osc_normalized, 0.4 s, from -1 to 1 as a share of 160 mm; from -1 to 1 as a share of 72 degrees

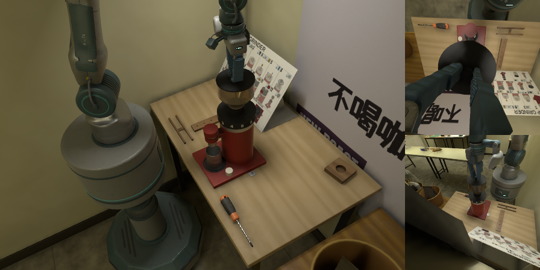R 455 -124 398, 0 0 -100, 12 99 0, 22. Base. Camera 157 -874 980, 15 67 -73, 94 -32 -10

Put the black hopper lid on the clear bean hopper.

[0.001, -0.004, -0.004, 0.001, 0.002, 0.000, 0.17, 0.000, 0.000, 0.000]
